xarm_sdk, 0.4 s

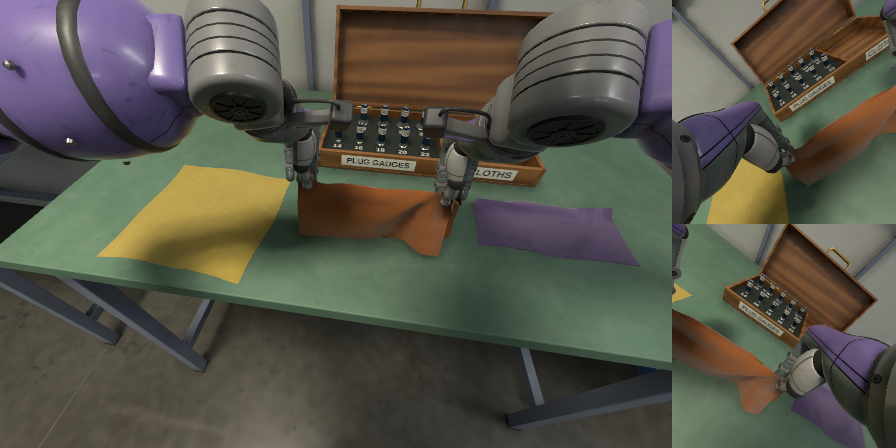R 504 -99 117, 0 0 -100, 100 1 0, 0, tips 13 36 124, 21 49 125, 4 51 125, -13 47 122. L 505 105 119, 1 0 -100, -100 1 -1, 0, tips 17 -37 124, 22 -51 126, 4 -46 123, -13 -47 122. Base. Head 9 49. Camera 183 12 389, 65 10 -75, 15 -99 0
right.set_servo_cartesian([503.6, -99.4, 116.9, -179.8, -0.2, 90.8])
right.set_gripper_position(0)
right.move_thumb(13.3, 35.7, 124.2)
right.move_index(20.9, 49.3, 125.3)
right.move_middle(3.6, 50.9, 125.5)
right.move_ring(-12.6, 47.0, 122.0)
left.set_servo_cartesian([504.7, 105.3, 119.1, -179.2, -0.1, -90.5])
left.set_gripper_position(0)
left.move_thumb(17.4, -37.5, 124.1)
left.move_index(22.0, -50.8, 125.8)
left.move_middle(4.2, -45.9, 123.2)
left.move_ring(-12.6, -47.0, 121.7)
base.move(0.0, 0.0, 0.0)
head.move(8.7, 48.7)

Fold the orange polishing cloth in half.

right.set_servo_cartesian([528.0, -99.4, 94.2, -179.8, -0.2, 90.8])
right.move_thumb(18.9, 67.7, 109.4)
right.move_index(19.0, 30.2, 116.0)
right.move_middle(5.0, 41.5, 120.9)
right.move_ring(-12.5, 46.8, 121.9)
left.set_servo_cartesian([529.3, 105.5, 95.6, -179.2, -0.1, -90.5])
left.move_thumb(19.2, -67.6, 109.7)
left.move_index(18.2, -28.7, 115.7)
left.move_middle(4.8, -40.8, 120.1)
base.move(0.0, -0.3, 0.0)
